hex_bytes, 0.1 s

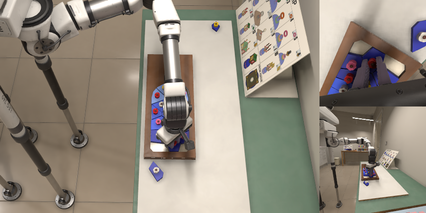R 40 1198 564, 0 100 0, -73 0 -68, 16. Base. Camera 1246, 0 86 50, 100 0 0

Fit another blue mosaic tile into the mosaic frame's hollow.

800800800800800800BE6800800800
